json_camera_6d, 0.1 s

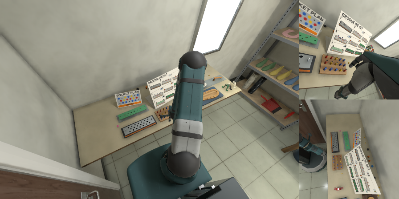R 162 127 976, 0 62 79, 16 -78 61, 52, tips 15 1 126, 15 93 125, 6 43 74. Base. Head -23 52. Camera 1850, 0 -62 -79
{"arm": {"position": [0.162, 0.127, 0.976], "rotation": [-0.987, -0.131, 0.098, 0.163, -0.777, 0.608], "gripper": 0.052, "thumb": [0.015, 0.001, 0.126], "index": [0.015, 0.093, 0.125], "middle": [0.006, 0.043, 0.074]}, "base": [0.000, 0.000, 0.000], "head": [-0.395, 0.907]}

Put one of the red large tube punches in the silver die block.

{"arm": {"position": [0.142, 0.121, 1.020], "rotation": [-0.995, -0.084, 0.060, 0.103, -0.788, 0.606], "gripper": 0.042, "thumb": [0.015, 0.007, 0.125], "index": [0.015, 0.080, 0.125], "middle": [0.006, 0.043, 0.074]}, "base": [0.000, 0.000, 0.000], "head": [-0.393, 0.908]}
